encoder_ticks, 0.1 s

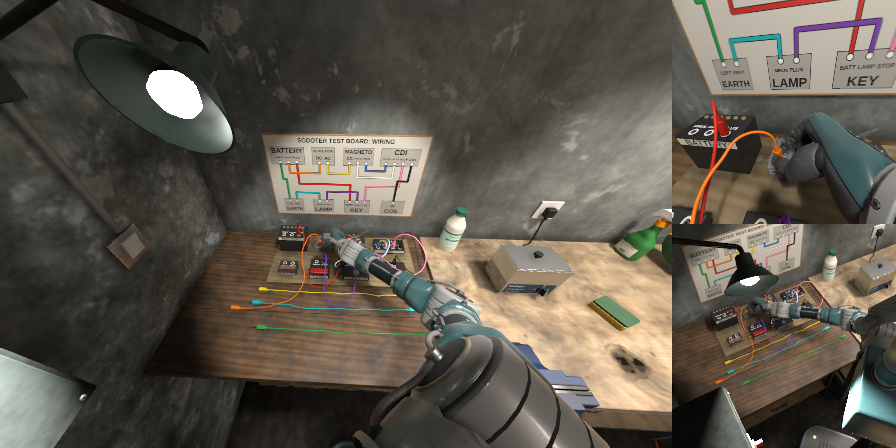R joints 15 43 -21 71 7 -20 94, 643 -412 59, 62 32 -71, 62 -76 19, 0, tips 20 39 123, 16 58 126, 7 45 63, -10 43 56, -22 42 51. Torso joints 839. Base. Camera 112 -56 719, 58 -47 -66, -63 -77 0
2218,2543,1814,2859,2122,1822,3123,0,20,39,123,16,58,126,7,45,63,-10,43,56,-22,42,51,839,0,0,2048

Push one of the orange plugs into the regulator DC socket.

2221,2532,1806,2841,2119,1824,3119,0,20,68,109,23,25,108,7,45,63,-10,43,56,-22,42,51,838,0,0,2048
